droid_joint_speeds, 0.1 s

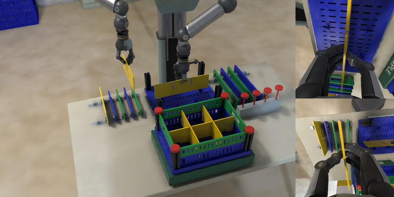R joints 123 62 -124 114 -79 11 40, 467 -360 315, 1 1 -100, -15 99 1, 0, tips 0 -10 144, 23 5 146, 0 6 146, -23 7 146. L joints 91 0 -115 82 -65 8 1, 486 -44 150, -7 -1 -100, 99 15 -7, 0, tips 0 9 144, 23 -7 146, 0 -7 146, -23 -7 146. Torso joints 869. Base. Camera 1978 -348 1314, -76 5 -65, 11 99 -6

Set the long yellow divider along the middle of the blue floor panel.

[0.00, 0.00, 0.00, 0.00, 0.00, 0.00, -0.01, 1.00, 0.000, 0.000, 0.000, 0.000, 0.000, 0.000, 0.000, 0.000, 0.000, 0.000, 0.000, 0.000, -0.04, -0.11, -0.05, -0.21, -0.06, 0.14, -0.08, 1.00, 0.000, 0.000, 0.000, 0.000, 0.000, 0.000, 0.000, 0.000, 0.000, 0.000, 0.000, 0.000, 0.000, 0.000, 0.000, 0.00]
